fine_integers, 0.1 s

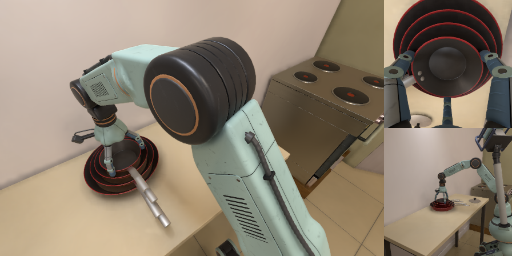R 503 140 82, 0 1 -100, 79 -62 0, 133, tips 0 -76 147, 65 36 147, -64 35 147. Base. Camera 47 162 571, 59 -42 -69, -58 -81 0
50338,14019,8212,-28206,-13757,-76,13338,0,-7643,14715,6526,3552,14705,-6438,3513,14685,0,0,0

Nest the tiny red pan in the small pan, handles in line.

50312,14000,8241,-28204,-13759,-61,14207,0,-8181,14695,7051,3994,14704,-7059,4049,14687,-10,8,0
